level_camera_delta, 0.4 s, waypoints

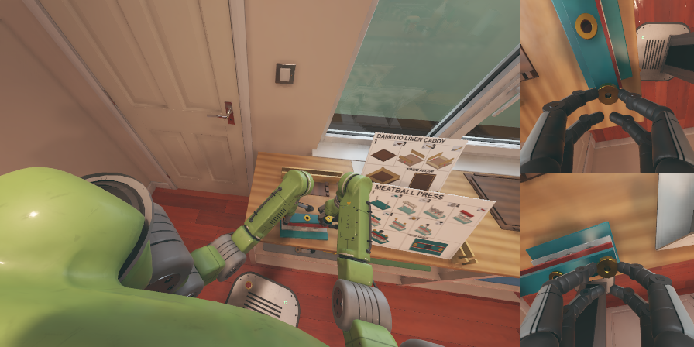R 285 708 264, -2 100 -7, 94 0 -34, 25, tips 18 -20 146, 18 21 146, -18 11 143, -18 -12 143. L 101 707 300, -6 100 3, -38 0 -93, 24, tips 19 21 146, 18 -19 145, -18 -12 143, -18 11 143. Base. Camera 1616, 0 81 59, 100 0 0

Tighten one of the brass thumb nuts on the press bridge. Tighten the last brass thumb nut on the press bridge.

R497500502500523500483t500526488i500461480m500473486r500527486 L502500503500523500484t500472487i500536482m500527486r500473486 B500500500
